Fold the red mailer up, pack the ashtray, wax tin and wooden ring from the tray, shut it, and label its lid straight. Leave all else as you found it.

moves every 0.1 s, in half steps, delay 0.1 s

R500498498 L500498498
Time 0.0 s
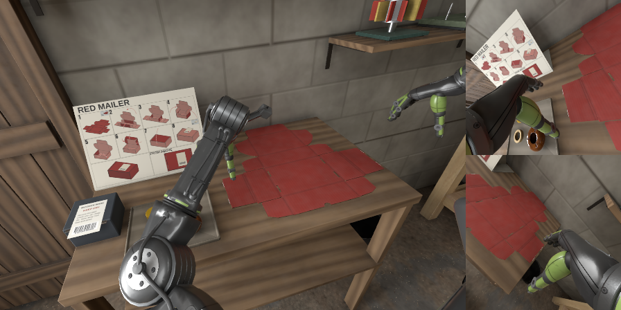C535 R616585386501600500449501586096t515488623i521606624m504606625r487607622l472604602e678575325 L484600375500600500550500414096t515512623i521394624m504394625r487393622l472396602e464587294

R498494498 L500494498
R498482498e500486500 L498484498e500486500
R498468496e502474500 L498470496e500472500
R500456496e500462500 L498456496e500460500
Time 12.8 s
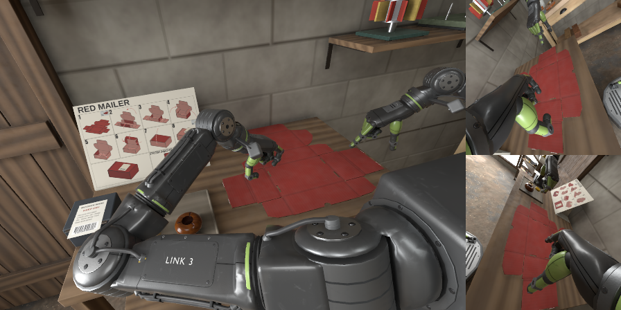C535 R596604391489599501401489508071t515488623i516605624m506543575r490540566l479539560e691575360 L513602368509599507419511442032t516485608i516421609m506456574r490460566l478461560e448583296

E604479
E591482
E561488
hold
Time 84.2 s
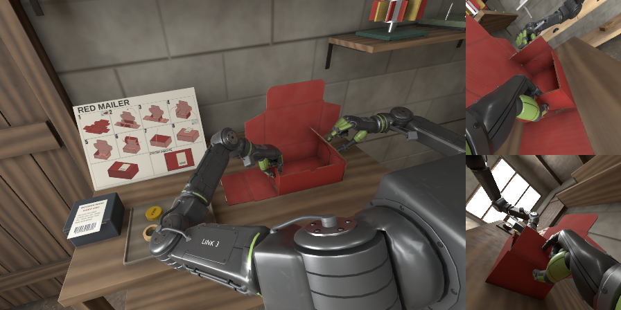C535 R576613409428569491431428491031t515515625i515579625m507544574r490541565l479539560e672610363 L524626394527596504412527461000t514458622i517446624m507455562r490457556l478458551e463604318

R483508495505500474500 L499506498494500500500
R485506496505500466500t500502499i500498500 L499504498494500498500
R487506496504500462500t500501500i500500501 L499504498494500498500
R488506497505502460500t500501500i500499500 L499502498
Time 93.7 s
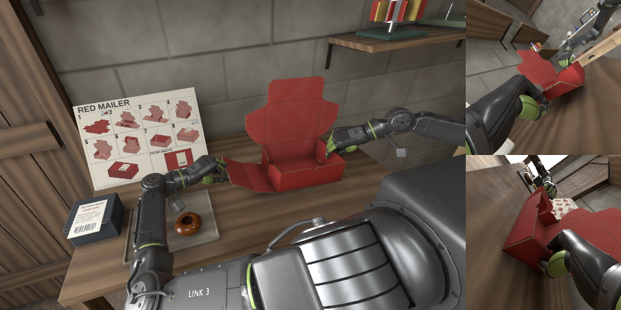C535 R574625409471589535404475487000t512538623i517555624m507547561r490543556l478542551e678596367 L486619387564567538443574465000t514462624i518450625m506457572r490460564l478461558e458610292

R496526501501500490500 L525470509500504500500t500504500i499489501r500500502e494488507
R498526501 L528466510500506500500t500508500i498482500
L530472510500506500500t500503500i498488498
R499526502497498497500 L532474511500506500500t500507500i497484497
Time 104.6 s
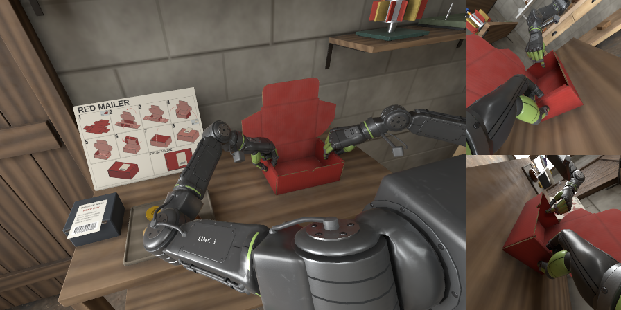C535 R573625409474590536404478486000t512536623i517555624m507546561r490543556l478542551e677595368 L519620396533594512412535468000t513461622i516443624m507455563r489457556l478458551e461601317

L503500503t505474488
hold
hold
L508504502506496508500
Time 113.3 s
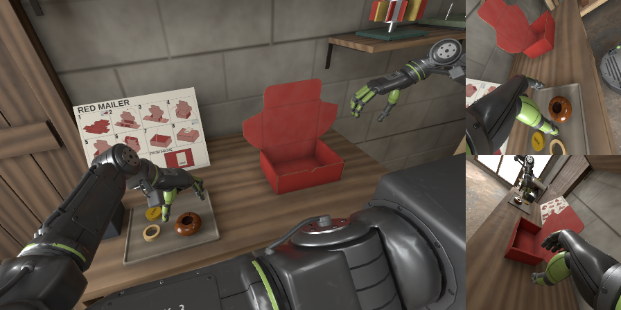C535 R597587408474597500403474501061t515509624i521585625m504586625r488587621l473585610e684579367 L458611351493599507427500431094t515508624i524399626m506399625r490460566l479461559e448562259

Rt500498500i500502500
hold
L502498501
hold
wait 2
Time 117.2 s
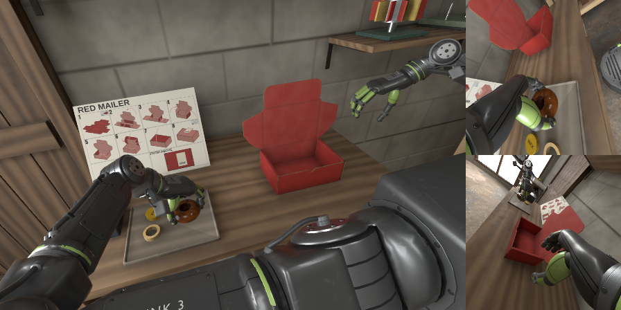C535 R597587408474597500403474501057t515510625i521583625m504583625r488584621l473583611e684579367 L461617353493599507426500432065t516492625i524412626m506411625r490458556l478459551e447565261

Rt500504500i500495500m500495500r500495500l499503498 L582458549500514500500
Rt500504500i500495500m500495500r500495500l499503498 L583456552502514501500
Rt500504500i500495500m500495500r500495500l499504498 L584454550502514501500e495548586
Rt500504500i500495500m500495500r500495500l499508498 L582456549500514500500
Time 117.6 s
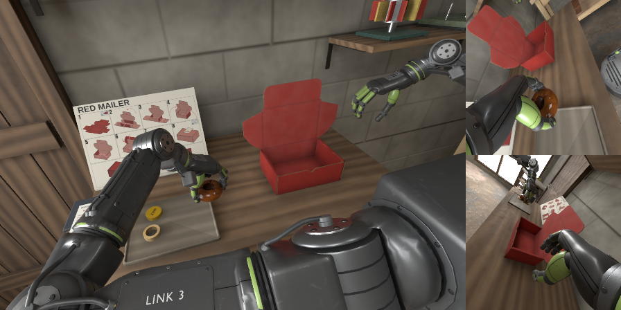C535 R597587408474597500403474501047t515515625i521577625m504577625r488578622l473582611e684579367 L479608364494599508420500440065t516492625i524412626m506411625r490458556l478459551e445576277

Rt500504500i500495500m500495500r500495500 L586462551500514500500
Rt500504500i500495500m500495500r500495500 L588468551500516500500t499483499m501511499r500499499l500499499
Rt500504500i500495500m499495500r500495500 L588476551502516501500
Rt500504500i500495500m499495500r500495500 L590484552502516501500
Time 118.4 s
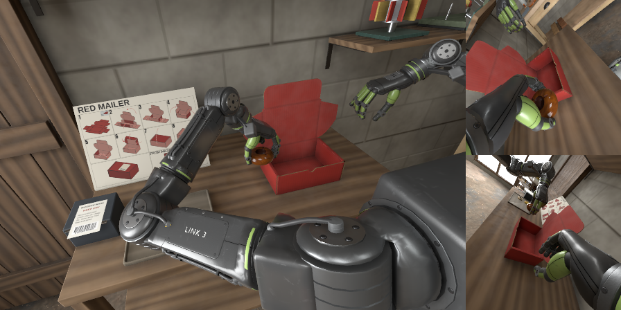C535 R597588408474597500403474501025t515524625i521565625m504564626r488566622l472590609e684579367 L517601388496599509408500460065t515492625i524412626m506411625r490457555l478458551e458586321

Rt500505500i500495500m500494500r500495500 L588498551502516501500e557494580
Rt500505500i500495500m500494500r500495500 L586504551502514501500e559494572
Rt500505500i500495500m500494500r500495500 L573528543502512499500e555508557
Rt500505500i500494500m500494500r500495500 L556556532501510498500
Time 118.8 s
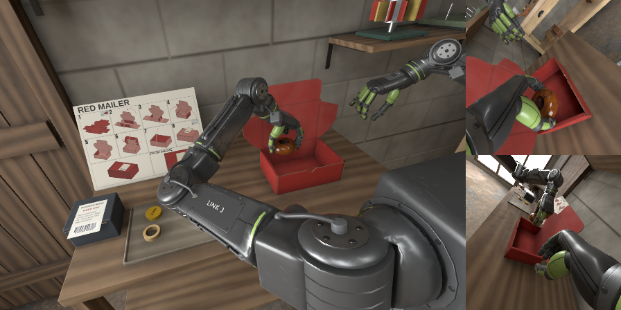C535 R598588408474597500403474501013t516529625i521559626m504557626r488560622l472590609e684579367 L535603399496599510404500470065t515492625i524412626m506411625r490457555l478458551e470586337

Rt499504500i500494500m500494500r500495500 L529574514
Rt499505500i500494500r500495500 L510578503502502499500
Rt500505500i500495500r500495500 L499560498
Rt500505500r500496500 L497540495
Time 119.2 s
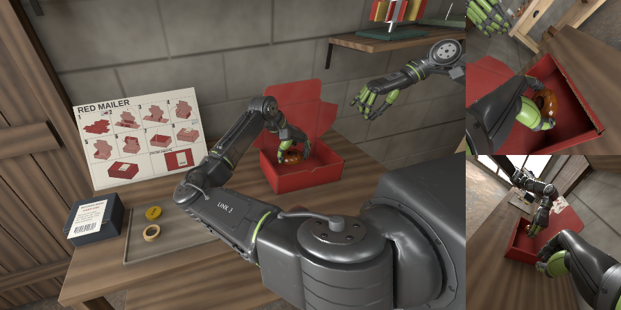C535 R597588408474597500403474501003t515534625i521553626m504551626r488555622l472590609e684579367 L539618401497599510404500473065t515492625i524412626m506411625r490457555l478458551e473592337

Rt500505500 L499530496
Rt500505500 L499532498t501483499
Rt500505500 L499534498
Rt500504499i500498499m500499499 L499530498500500500500
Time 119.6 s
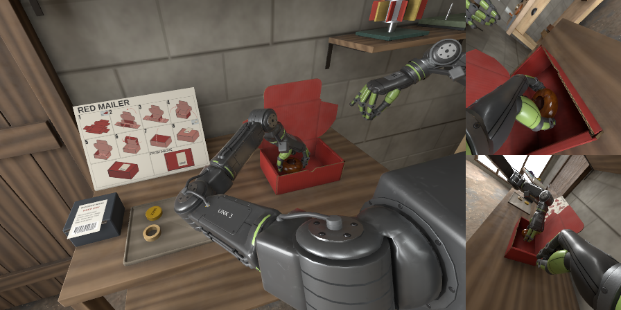C535 R598588408474597500403474501000t515540625i521551626m504551626r488551622l472590609e684579367 L539626401497599510404500473065t515492625i524412626m506411625r490457555l478458551e474598334

Rt501507497i500496498m500498499 L499522498
Rt501507497i500495498 L499514498t501487499i499505500m500508499
Rt501504499i500497499 Lt500496500i500502500m500503500
Ri499497499 Lt500501500i500499500m500499500
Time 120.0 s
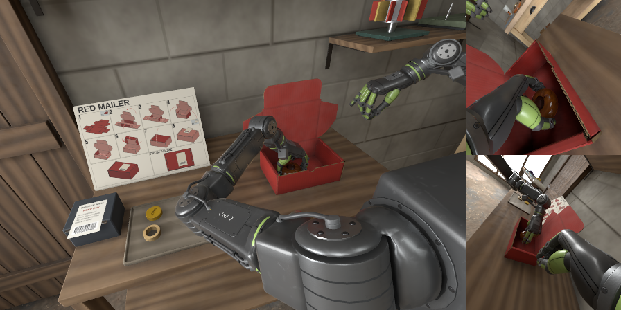C535 R597588408474597500403474501000t515542624i522551626m504550625r488551622l472590609e684579367 L539630401497599510404500473065t516492624i524412626m506411625r490457555l478458551e474600334

Lt500503500i500497500m500497500
Rt500503499 Lt500505500i500495500m500495500
Lt499507500i500494500m500495500r500500503l501502503
Li500496500r500501504l501503505
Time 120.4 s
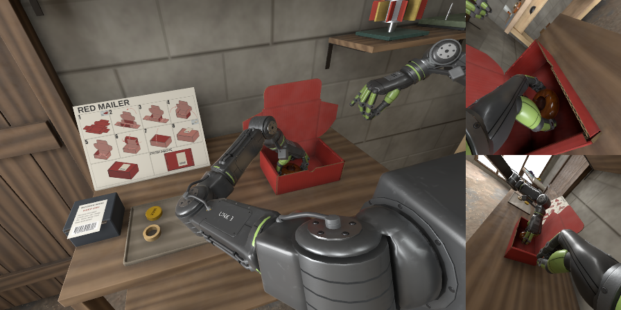C535 R597588408474597500403474501000t515541624i521551626m504550625r488551622l472590609e684579367 L539630401497599510404500473076t516497625i524407626m506406625r490458556l478458551e474600334

Lt499503500i500500499m500501500r500502507l501502506
L499494498i500501500r500501503
L499474498t500499500i500501500r500500502l500500504
L499454498r500500502l500501502
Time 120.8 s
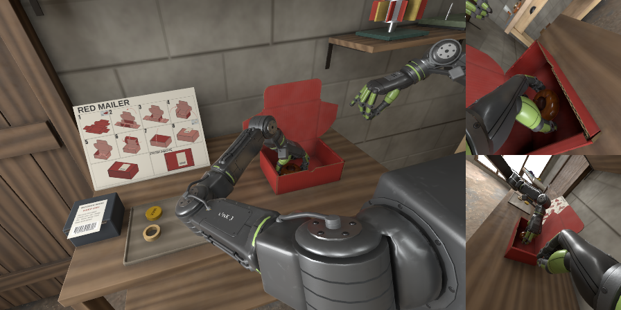C535 R597588408474597500403474501000t514541624i521551626m504550625r488551622l472590609e684579367 L539628401497599510404500473079t515500624i524406625m506407625r490459562l479460557e474599334

L499460498l500500502
L501472498r500500502
L501466498r500500502l501500501
L498446499r500500502
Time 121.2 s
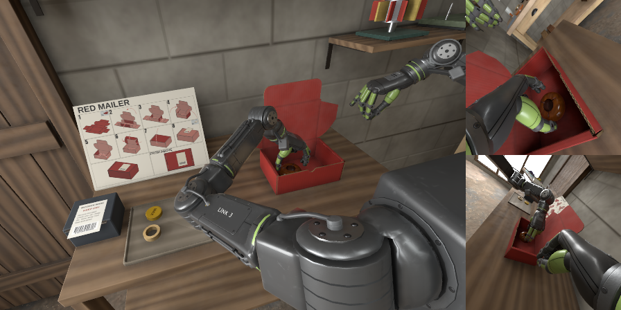C535 R597588408474597500403474501000t514541624i521551626m504550625r488551622l472590609e684579367 L539620401497599510404500473078t515500625i524407625m506407625r490459564l478461559e474595336

L494424498
L487412494500498500500r500501501e494450515
L461424485498494499500t500495500i500502500m500503499l500500499
L432452475498492499500t500498500i500503500m500502500l501500500
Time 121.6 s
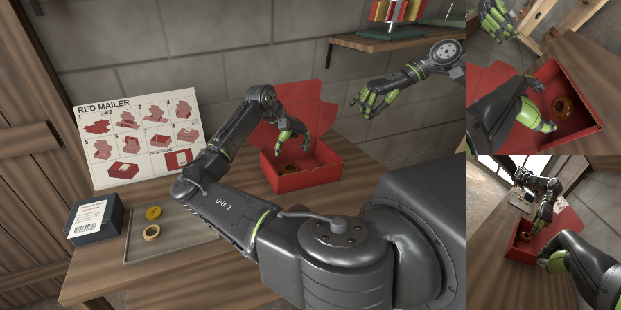C535 R598588408474596500404474501000t514541624i521551626m504550625r488551622l472590609e684579367 L535604400497599510404500471076t515499625i524407625m506408625r490460566l479461559e471587337

L409478469498490499500t500495500m500503500l500500499
L398492464496486499500t500499500i500502500l500500501
L396498463496486499500t500495500i500502500m500503500l500500499
L396498463496488499500t500499500i500502500m500502500l500500501
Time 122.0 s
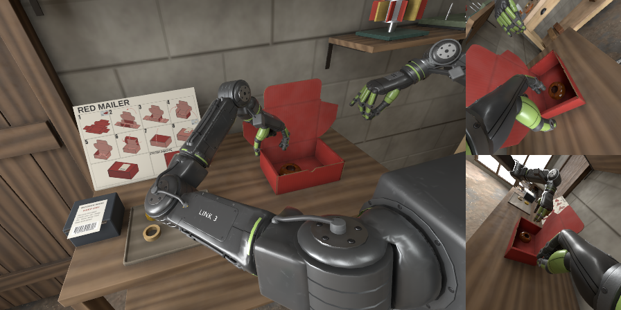C535 R597587408474597500403474501000t514541624i521551626m504550625r488551622l472590609e684579367 L514601393497600508407500462069t515495625i524410625m506411625r490460566l479461559e460586324

L398500464496488499500t500495500i500502500m500503500l500500499
L397500466498486499500t500501500i500499500m500501500l500500501
L397502466498486499500t500501500i500501500e467490431
L398506464496486499500e471486432
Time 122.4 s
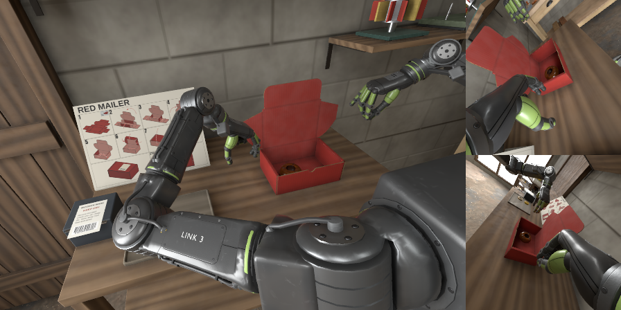C535 R597587408474597500403474501000t514541624i521551626m504550625r488551622l472590609e684579367 L492602386498600506411501454066t515493625i524411625m506413625r490460566l478461560e452585309

L398510464496486499500
L400514464496488499500i500501500
L400516464496488499500
L400518464498488499500
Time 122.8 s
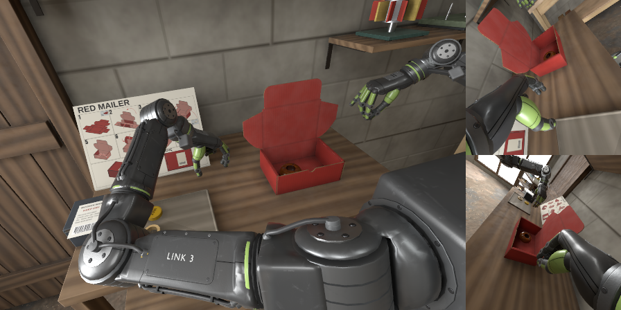C535 R597587408474597500403474501000t514541624i521551626m504550625r488551622l472590609e684579367 L470605378499600503416501445066t515494625i524412625m506413625r490460566l478461560e448583296

L399518466498486499500
L400516464496486499500
L400516464496488499500
L402516465498488499500
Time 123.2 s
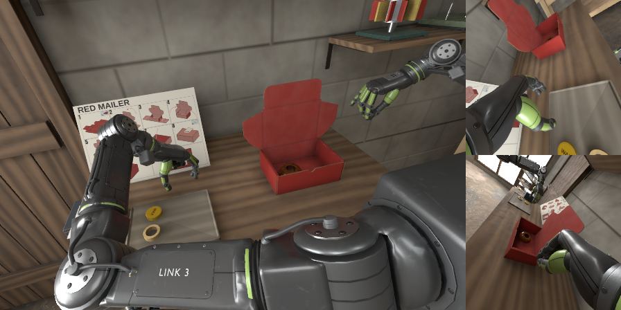C535 R597587408474597500403474501000t514541624i521551626m504550625r488551622l472590609e684579367 L448609370500600501422501437066t515494625i524412625m506413625r490460566l478461560e446581289

L400516464498486501500
L408516466498488501500
L445508481498492499500
L483500493
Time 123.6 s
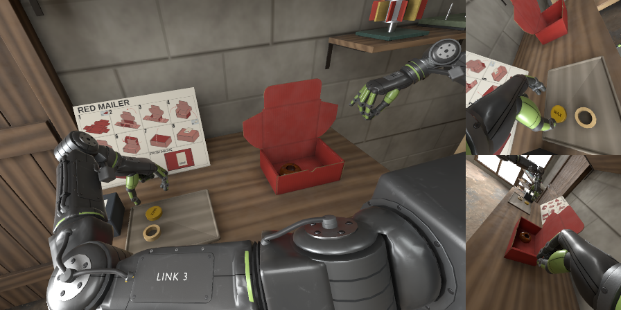C535 R597587408474597500403474501000t514541624i521551626m504550625r488551622l472590609e684579367 L430613364501600500428501431066t515494625i524412625m506413625r490460566l478461560e446580288

L502496499499500502500
hold
L502498499
hold
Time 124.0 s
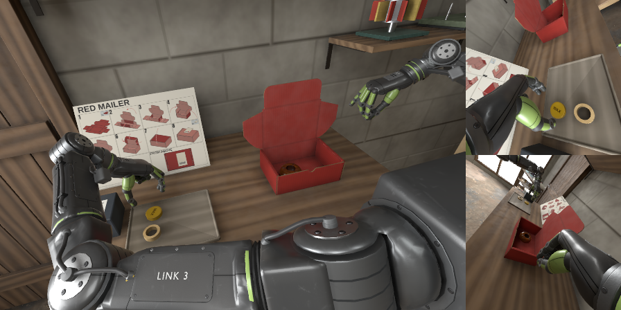C535 R597587408474597500403474501000t514541624i521551626m504550625r488551622l472590609e684579367 L429613364500600500428500431066t515494625i524412625m506413625r490460566l478461560e446580288

R502498499
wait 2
L502522501t500497500i500501500m500502500l500500499e501502496
L502546501t500493500i500504500m500504500r500499498l501500498e499504496
R502498499 L500550500t500498500i500501500m500501500r500499500l501500500e501508496
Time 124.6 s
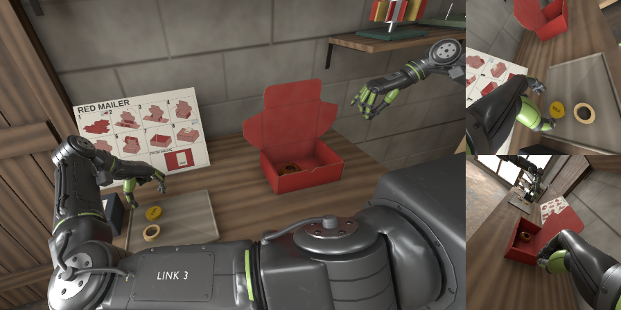C535 R597587408474597500403474501000t514541624i521551626m504550625r488551622l472590609e684579367 L430618364500600500428500431062t515492625i524414625m506414625r490460565l478461559e446581287

L500540500t500493500i500504500m500504500r500499499l501500499e502512499
L501540498t500501500i500501500m500501500r500500501l500500501
L503542497i500500499m501500500
L502536499t500501500i500501500m500501500
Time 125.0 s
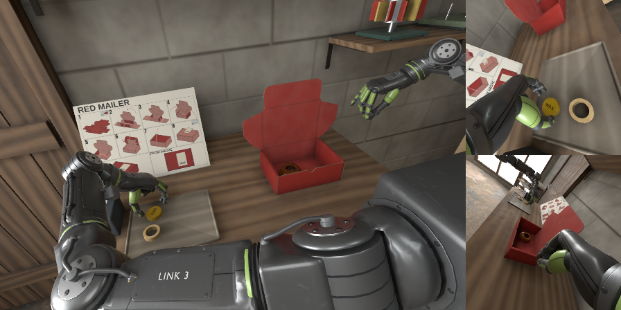C535 R597587408474597500403474501000t514541624i521551626m504550625r488551622l472590609e684579367 L429628364500600500428500431058t515489625i524416625m506417625r490460565l479461559e447583287

L502526499
L502512499
Li500501500
L501502498
Lt500495500i500506500m500506501
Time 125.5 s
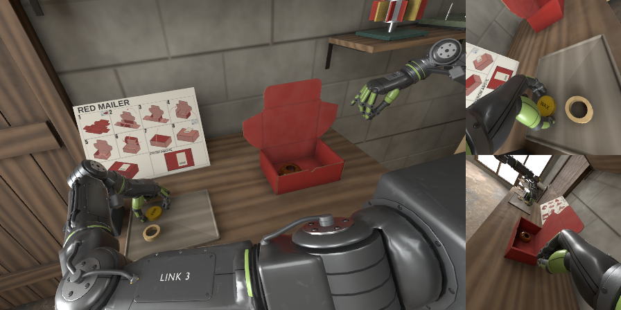C535 R597587408474597500403474501000t514541624i521551626m504550625r488551622l472590609e684579367 L429631365500600500428501431056t515489625i524417625m506418625r490460566l479461560e447585287

Lt500489500i500512500m500512500
Lt500489500i500512500
Lt500489500i500511500m500512500
Lt500497500i500500499m500500499
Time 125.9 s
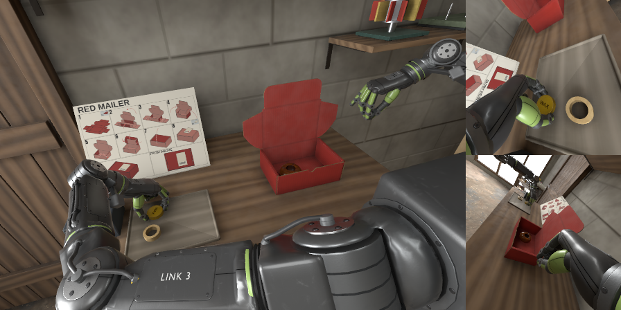C535 R598587408474597500403474501000t514541624i521551626m504550625r488551622l472590609e684579367 L430631365500600501428501431042t515483625i524427626m506426626r490460566l479461560e447585287

Lt500491498i499502499m500502499r500500499l500500498
Lt501486497i499504499m500504498r500500497l501500497
Lt501486497i499507499m500507498
Lt501486497i499509499m500509498r500500497l501499497
L501498496r500500497
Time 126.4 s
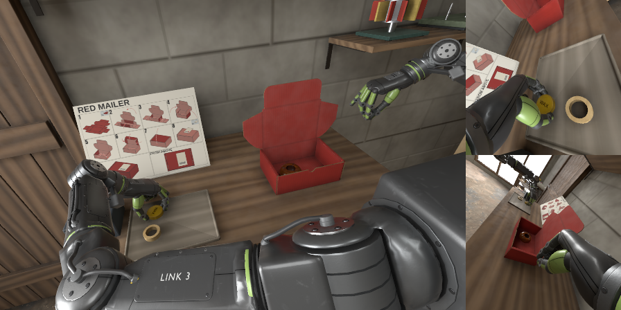C535 R597587408474597500403474501000t514541624i521551626m504550625r488551622l472590609e684579367 L429631365500600500428501431041t515481624i524426625m506424625r490460563l479461556e447585287

L501492496l500500498
L499476498t501485498r500500497l500500498
L501460498
L502448499i499507499m500507499r500499497l500499498
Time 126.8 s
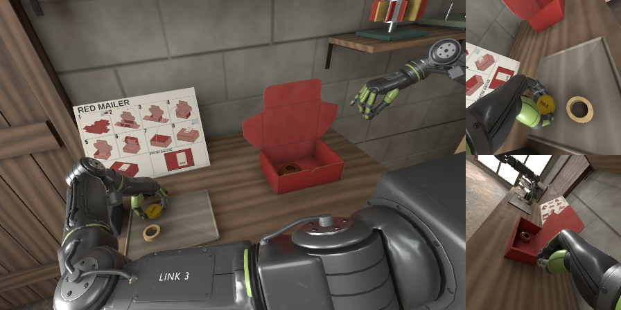C535 R597587408474597500403474501000t514541624i521551626m504550625r488551622l472590609e684579367 L429627364500600500428500431041t515482624i524427625m506425625r490460559l479460554e447583287

L502446499t501487498i499506499m500506499l500499498
L502464499t501489498i500505499m500505499r500499498
Ll500499498
Lr499499499
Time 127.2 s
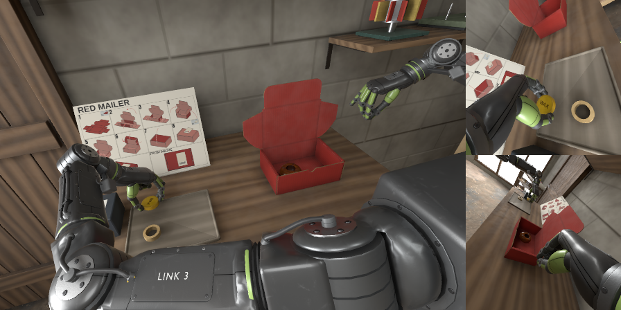C535 R597587408474597500403474501000t514541624i521551626m504550625r488551622l472590609e684579367 L429620364500600500428500431041t515482625i524427626m506425625r490459557l478459552e446582287

Li499505499
L508494500500502500500
L543484510500506500500r500499499
L582474520500508500500
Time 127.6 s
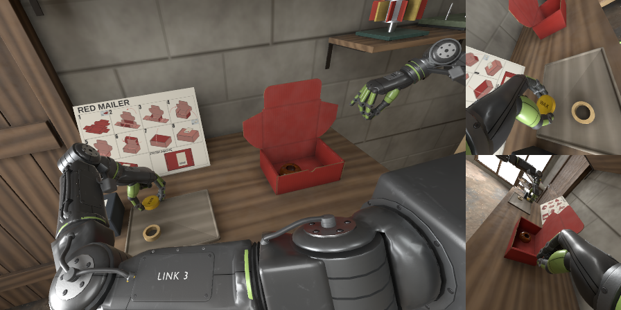C535 R597587408474597500403474501000t514541624i521551626m504550625r488551622l472590609e684579367 L433619365500600500426500432041t515482624i524427625m506425625r490458556l478459551e446582287

L601468526500510500500
L603468524500510500500
L601468524502510501500
L603468524502512501500e502500523
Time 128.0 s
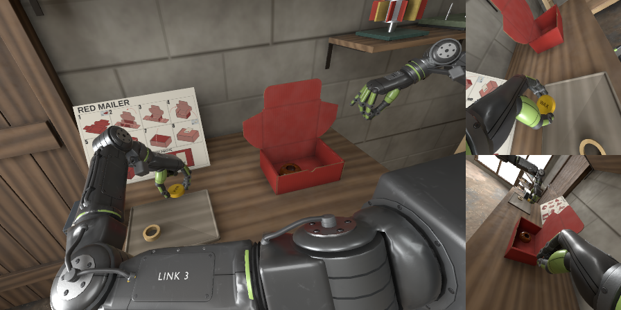C535 R597587408474597500403474501000t514541624i521551626m504550625r488551622l472590609e684579367 L454613371499600500422499438041t515482624i524427625m506425625r490457556l478458551e447582288

L601468526501512498500e504500532
L601468526501510498500
L601470526500510500500
L603472524500512500500
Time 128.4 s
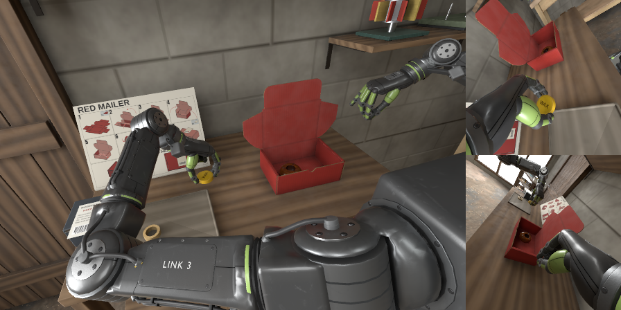C535 R597587408474597500403474501000t514541624i521551626m504550625r488551622l472590609e684579367 L476606377499600500417499445041t515482624i524427625m506425625r490457556l478458551e448583297

L601476524501512498500
L601478524501510498500
L601486524500510500500
L603490524500510500500
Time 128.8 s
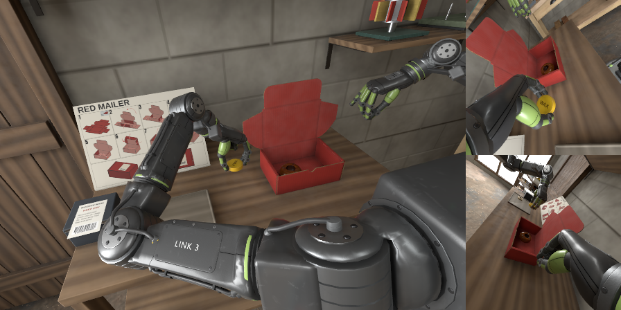C535 R597587408474597500403474501000t514541624i521551626m504550625r488551622l472590609e684579367 L498602383500600499412499452041t515482624i524427625m506425625r490457556l478458551e452585310

L603494524502512499500
L603498524502512499500e538502566
L603498524501512498500
L603496524500510500500
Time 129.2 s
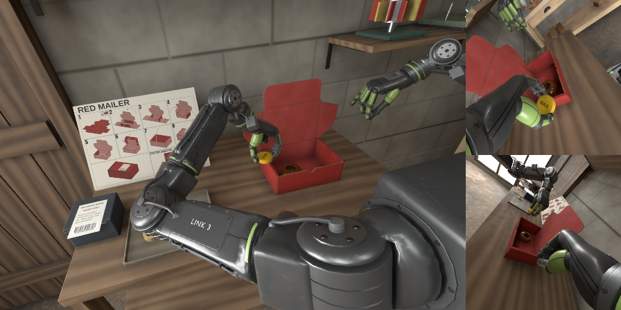C535 R598587408474597500403474501000t514541624i521551626m504550625r488551622l472590609e684579367 L520602388500600500409500460041t515482624i524427625m506425625r490457556l478458551e461586325

L605498525502510501500r500499500
L603498524502512499500
L601498524501512498500i499506499
L597504523500510500500
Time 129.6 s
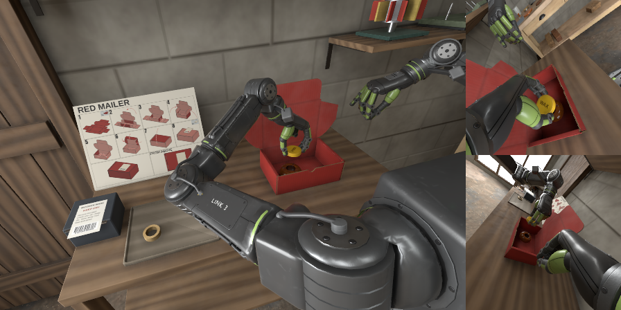C535 R598587408474597500403474501000t514541624i521551626m504550625r488551622l472590609e684579367 L543602394500600500405500468041t515482624i524427625m506425625r490457556l478458551e474586340

L588522520502508501500
L572546516502508499500t500487498m500507498
L542574507t501485498i499507499
L512584501t501485497m500508498e505540489
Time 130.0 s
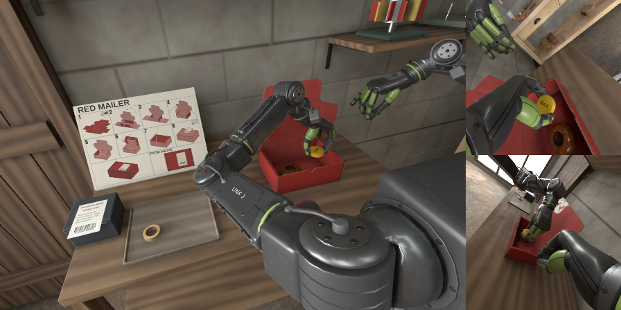C535 R598587408474597500403474501000t514541624i521551626m504550625r488551622l472590609e684579367 L559612398500600500404500473041t515482624i524427625m506425625r490457556l478458551e485590346

L499566498
L497540497
L499530496t500487498m500506498
L499534498t500490499i499506499m500505499
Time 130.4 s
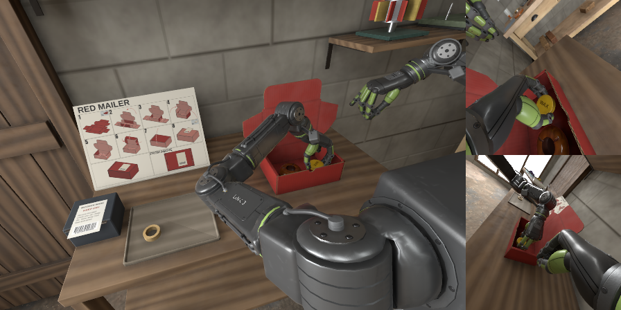C535 R598587408474597500403474500000t514541624i521551626m504550625r488551622l472590609e684579367 L559623398500600500404500473041t515482624i524427626m506425625r490457556l478458551e484596344

L499536498
L499530498
L499522498t501489498i500505499
L499514498t501492499i500504499m500504499
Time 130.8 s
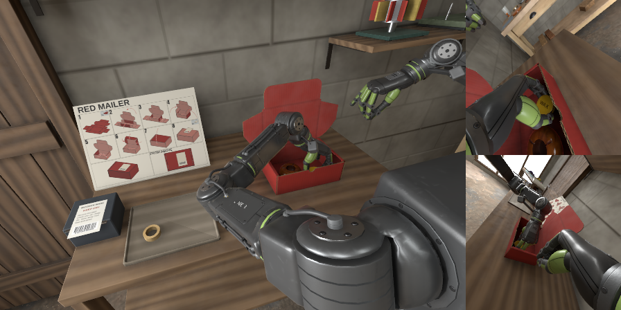C535 R598587408474597500403474501000t514541624i521551626m504550625r488551622l472590609e684579367 L559630399500600500404500473041t515482625i524427625m506425625r490457556l478458551e484599342

Lt500497500i500501500m500501500
Lt500501500i500499500m500499500
L499498498t500503500i499497500m500497500
Lt500505500i499495500m500495500
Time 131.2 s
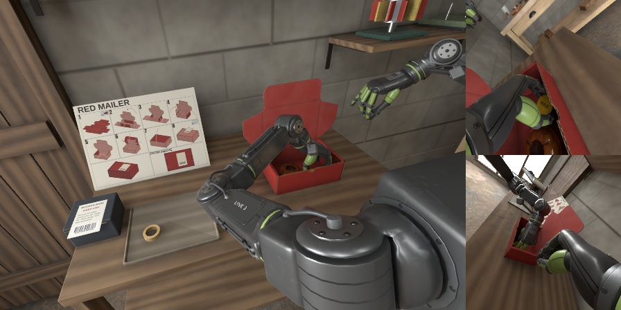C535 R598587408474597500403474501000t514541624i521551626m504550625r488551622l472590609e684579367 L559631399500600500404500473044t515484625i524425625m506424626r490457556l478458551e484600342

Li500494500m500495500r500502503l500501504
Lt500502500i500496500m500497500r500501503l500501503
Lr500502507l501502506
L501494498r500500504l500501503
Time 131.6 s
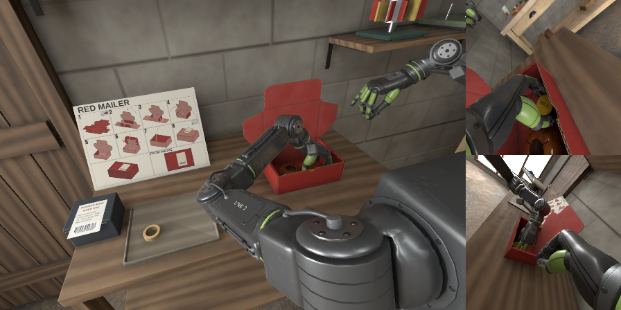C535 R598587408474597500403474501000t514541624i521551626m504550625r488551622l472590609e684579367 L559632398500600500404500473052t515487625i523420625m506420626r490458560l478460554e484600342

L501472498t500499500r500500504
L499452498r500500502l500500502
L499458498r500500502
L499474498
